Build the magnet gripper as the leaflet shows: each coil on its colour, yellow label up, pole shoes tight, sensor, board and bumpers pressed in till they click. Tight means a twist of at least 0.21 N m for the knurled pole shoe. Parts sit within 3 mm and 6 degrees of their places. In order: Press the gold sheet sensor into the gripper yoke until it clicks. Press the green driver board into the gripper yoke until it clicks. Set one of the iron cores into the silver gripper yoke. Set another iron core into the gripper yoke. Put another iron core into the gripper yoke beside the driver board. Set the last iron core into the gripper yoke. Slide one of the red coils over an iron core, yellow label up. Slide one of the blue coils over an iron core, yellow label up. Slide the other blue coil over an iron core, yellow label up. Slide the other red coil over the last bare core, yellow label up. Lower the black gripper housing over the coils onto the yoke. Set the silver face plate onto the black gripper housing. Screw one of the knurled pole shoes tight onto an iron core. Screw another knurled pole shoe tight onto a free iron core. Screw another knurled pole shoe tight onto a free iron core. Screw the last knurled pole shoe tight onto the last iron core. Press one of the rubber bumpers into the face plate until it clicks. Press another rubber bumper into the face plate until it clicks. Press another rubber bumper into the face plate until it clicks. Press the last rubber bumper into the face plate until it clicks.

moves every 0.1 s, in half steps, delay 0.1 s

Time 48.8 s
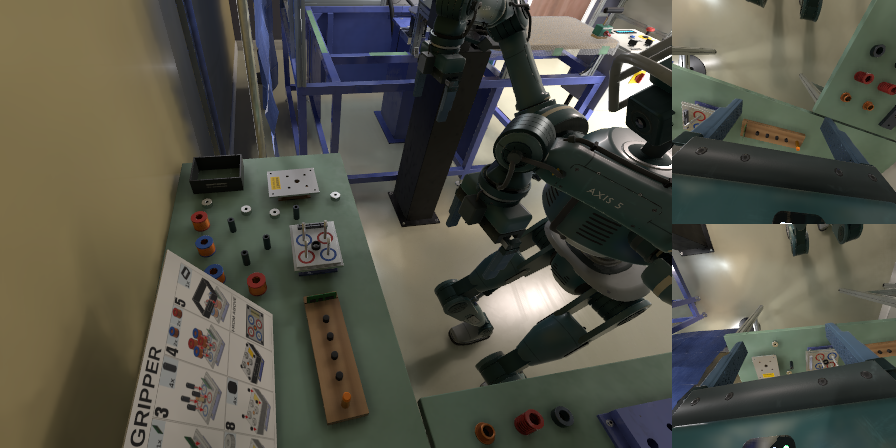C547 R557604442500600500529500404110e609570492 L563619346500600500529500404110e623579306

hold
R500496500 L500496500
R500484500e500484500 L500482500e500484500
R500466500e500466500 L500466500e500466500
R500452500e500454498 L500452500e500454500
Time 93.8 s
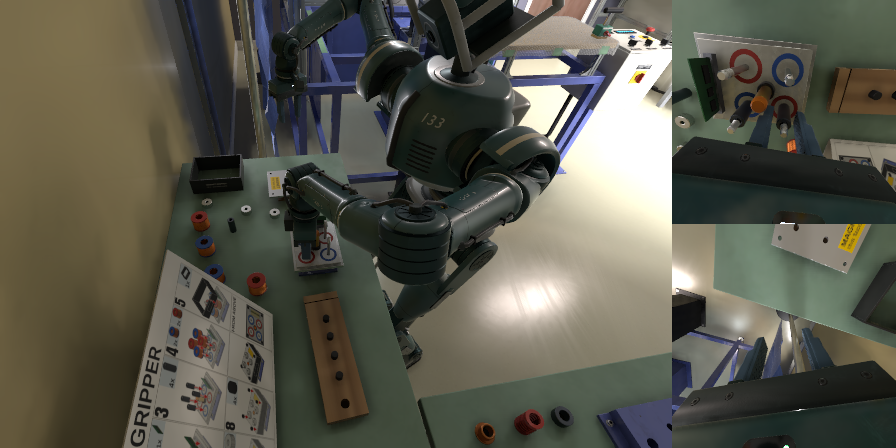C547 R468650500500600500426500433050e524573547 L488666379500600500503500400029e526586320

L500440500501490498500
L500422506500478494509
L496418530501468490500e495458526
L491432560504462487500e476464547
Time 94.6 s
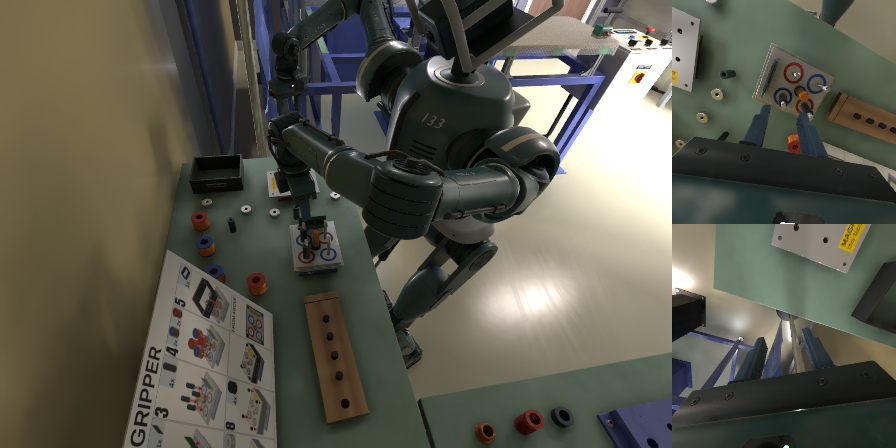C547 R468650500500600500426500433050e524573547 L485647398512599505542499409038e517578336

L482542601509458490500e458528573
L481548596509460490500
L485558583509466492500
L489564561505474495500
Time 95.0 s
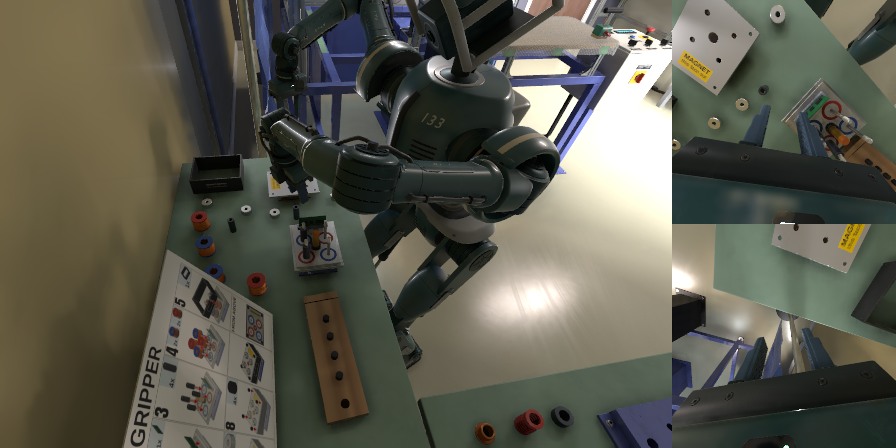C547 R468650500500600500426500433050e524573547 L481655416516598513564500423038e511583348

L493558533502486499500
L497542512502496501500
L500524500
hold
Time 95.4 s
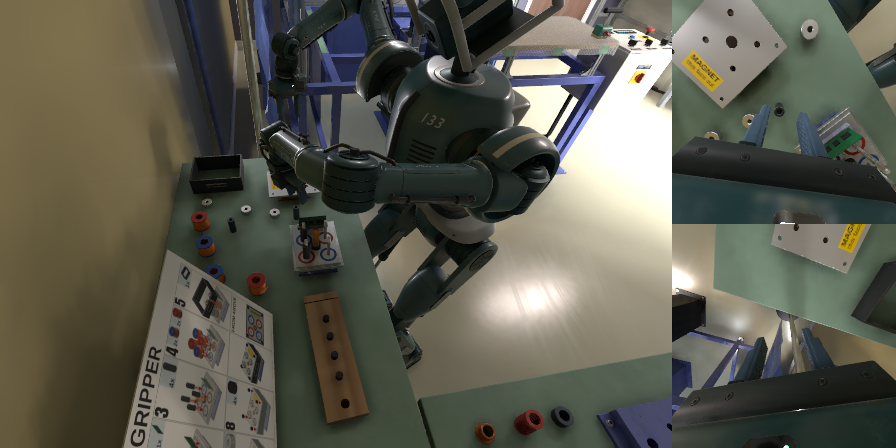C547 R468650500500600500426500433050e524573547 L480667425517597517573500432038e507592354

hold
hold
hold
L496512501500500500494
L493526502
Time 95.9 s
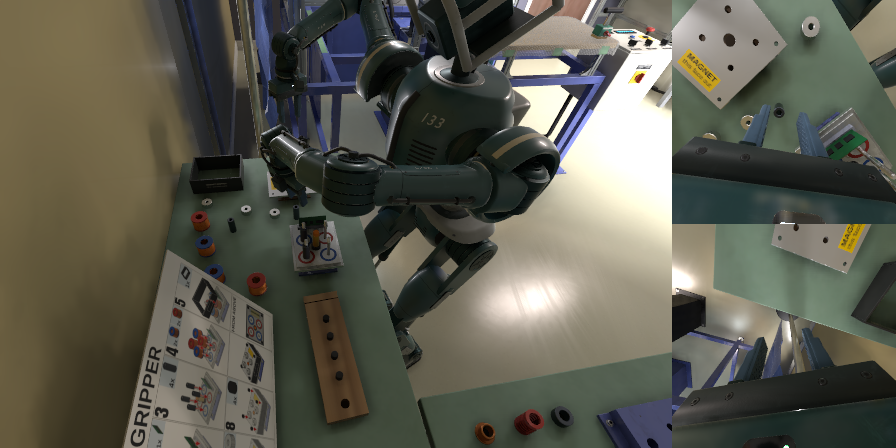C547 R468650500500600500426500433050e524573547 L480667425516597517573500431038e507592354

L493542502e494522513
L495550503e497522512
L498548501500498500500
L499538502
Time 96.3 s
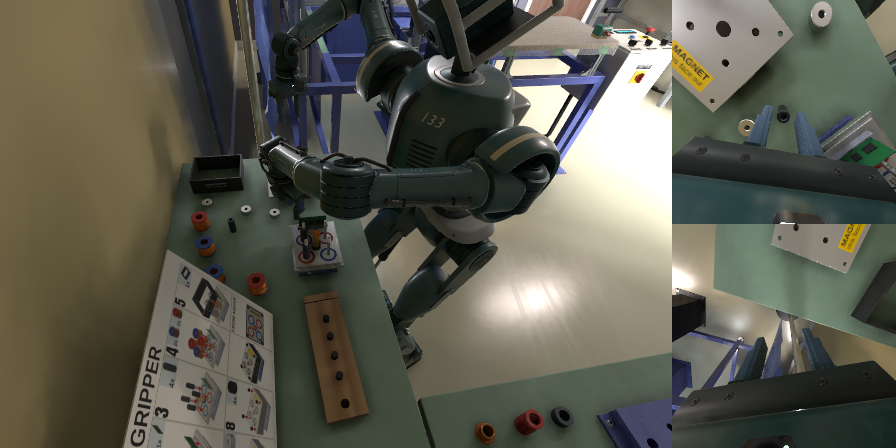C547 R468650500500600500426500433050e524573547 L478676425517597517573500432032e507596356

L500518500
hold
hold
L500500500502500501468
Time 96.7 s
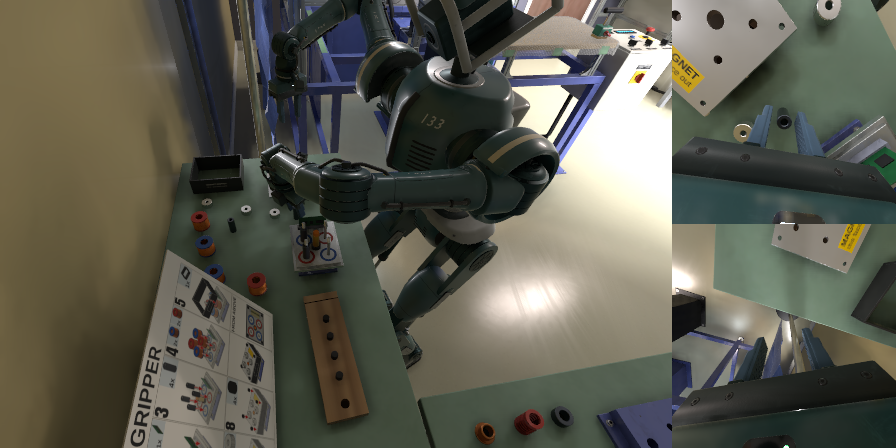C547 R468650500500600500426500433050e524574546 L478680425517597517573500432032e506599357

hold
hold
hold
hold
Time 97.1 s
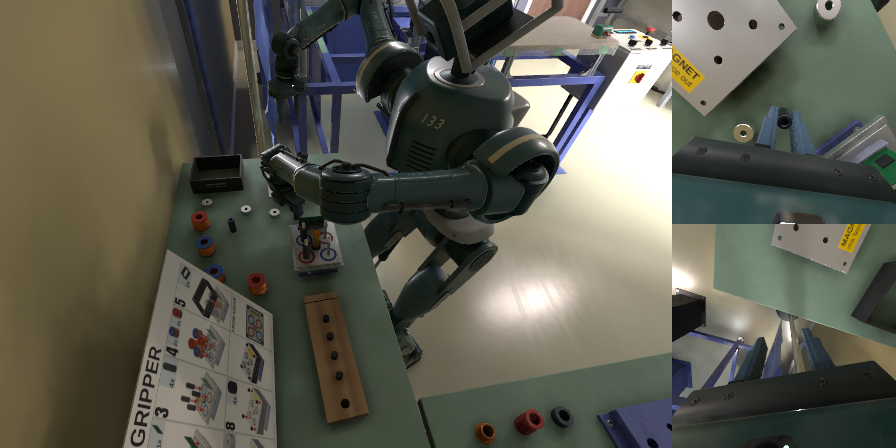C547 R468650500500600500426500433050e524574546 L478680425516597518573500432017e506599356

hold
L500484500
L501464498
L505438489
L515418477
L525410463e522434452
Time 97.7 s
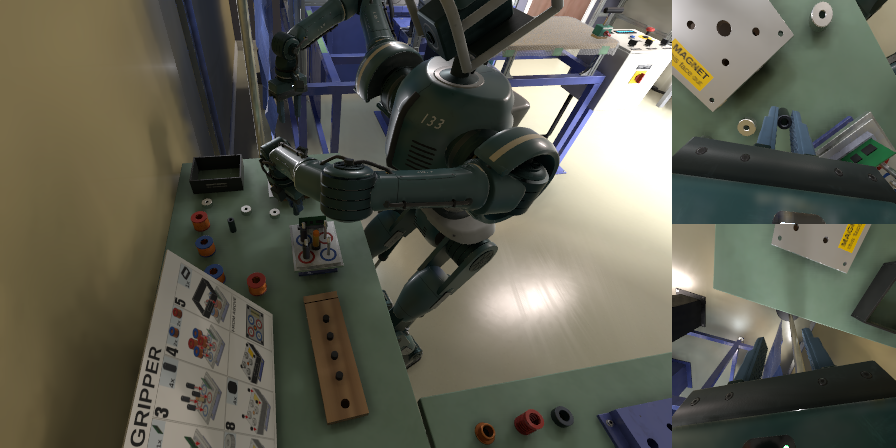C547 R468650500500600500426500433050e524574547 L479673424516597518573501432017e507595354

L534408454
L538412446
L540416441
L546426434499502498500
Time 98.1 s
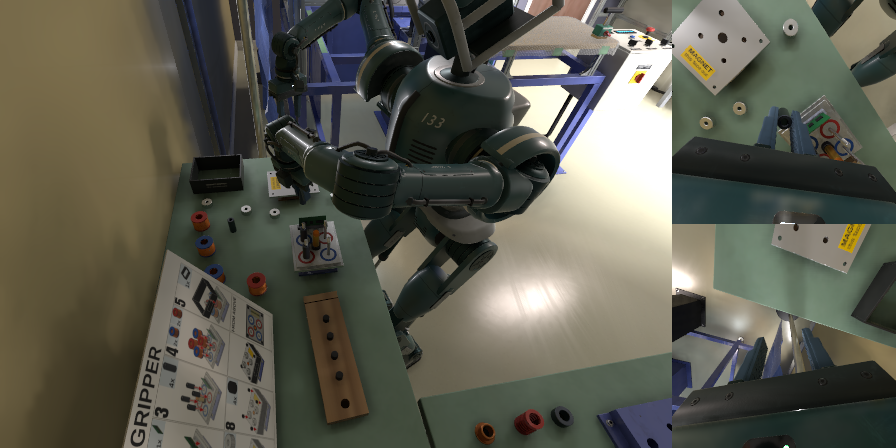C547 R468650500500600500426500433050e524573547 L485654415516597518574501432017e513582343

L552438428e555458431
L553472424
L550504429
L532528453
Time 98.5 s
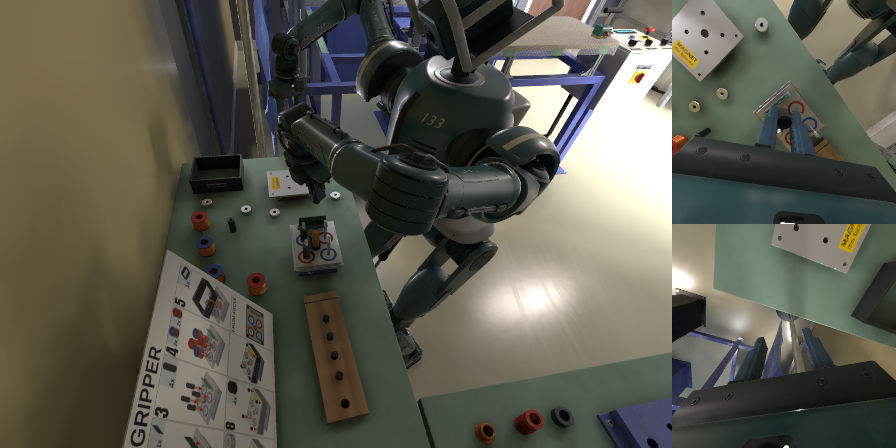C547 R468650500500600500426500433050e524573547 L497642399516597518573501432017e526575325

L513534483
L502524499
hold
L500500500499500502500
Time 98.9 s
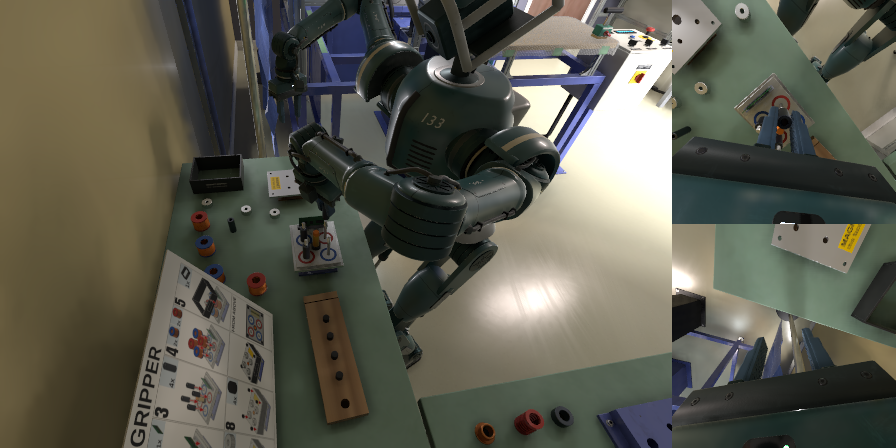C547 R468650500500600500426500433050e524573547 L500647395517597518573500432017e527577323

hold
hold
L498500499
L498504499
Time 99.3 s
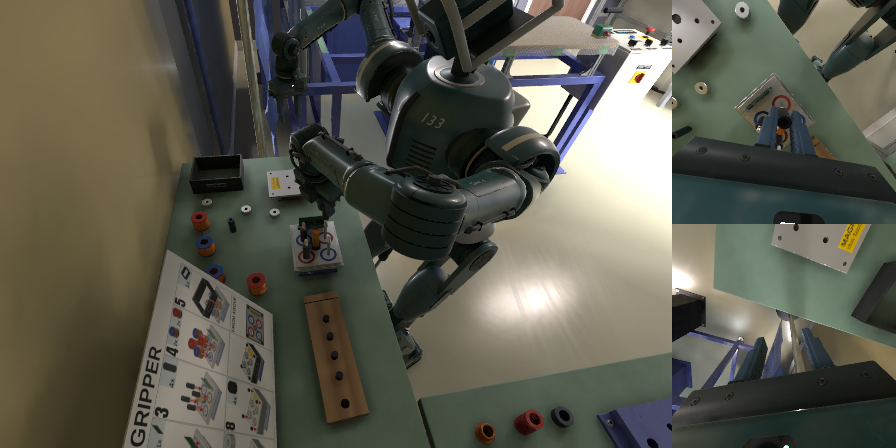C547 R468650500500600500426500433050e524573547 L500648395516597518573500432017e527577323

L500508500502498499500
L500510500
L500510500500500500500
L500510500
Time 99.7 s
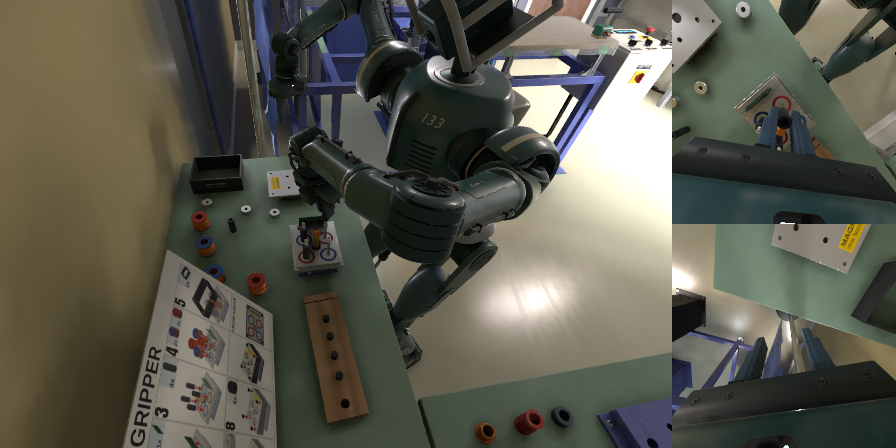C547 R468650500500600500426500433050e524573547 L499649395517597519573501432017e527578322

L500510500
L500510500
L500508500
L500510500
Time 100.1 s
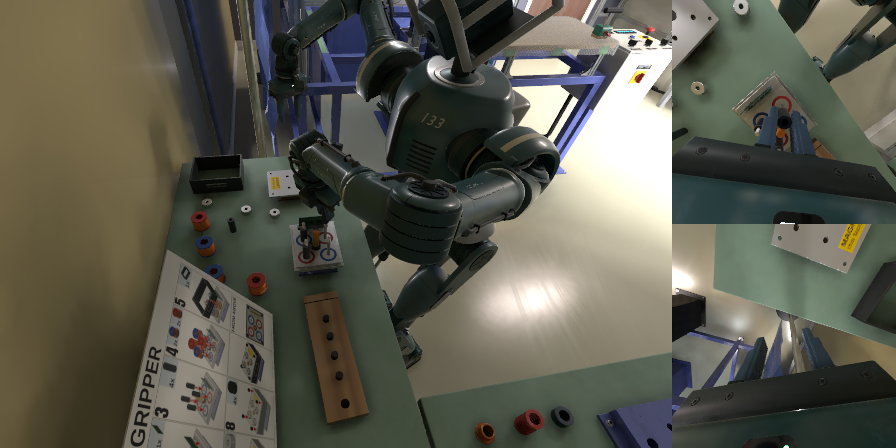C547 R468650500500600500426500433050e524573547 L499651395517597518573500432017e526579323

L500508500
L500506500
hold
hold
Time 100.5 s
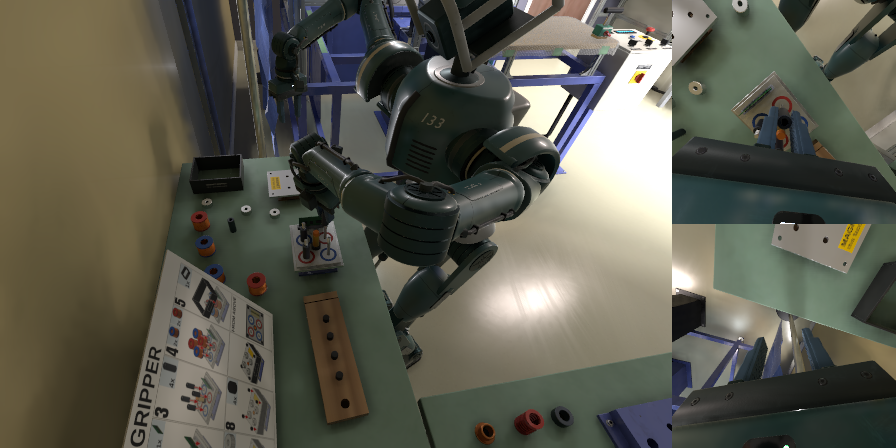C547 R468650500500600500426500433050e524573547 L499653395516597518573500432017e526580323

hold
L500514500
L500530500
L500546500e491518504
L500552500e488522507
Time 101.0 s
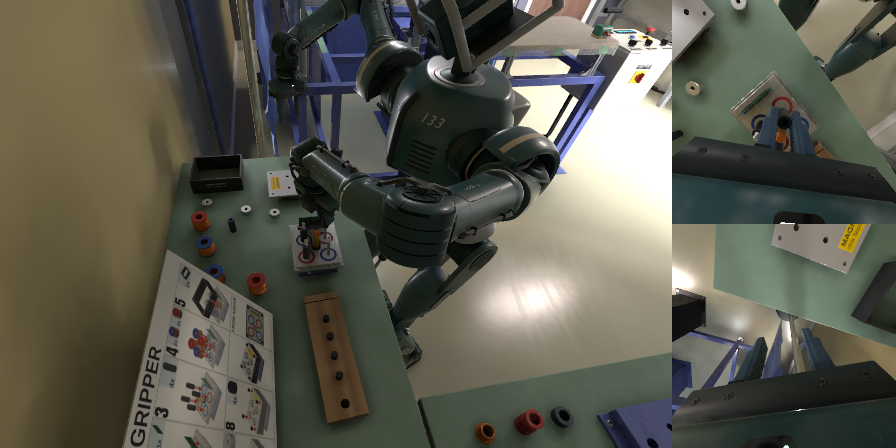C547 R468650500500600500426500433050e524573547 L499656395516597518573500432017e525581323

L500548500e488524507
L500538500e493516502
L500522500
hold
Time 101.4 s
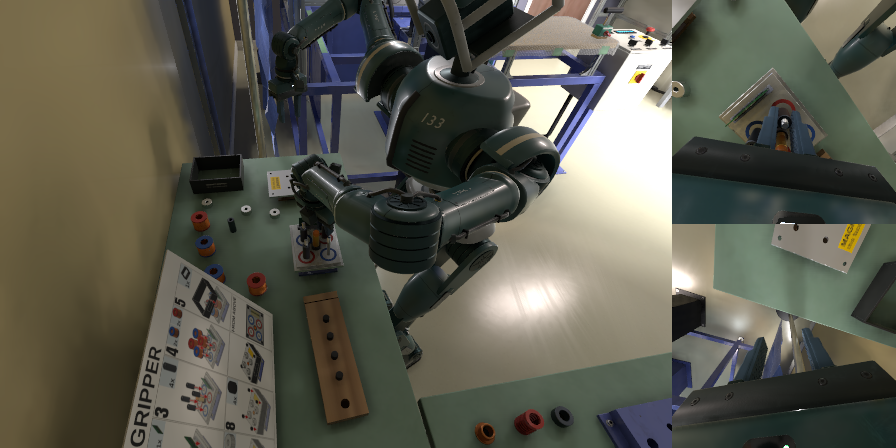C547 R468650500500600500426500433050e524573547 L499666395517597518573500432017e523585324

L500502500
hold
L500500500
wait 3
L500500500500500500512
hold
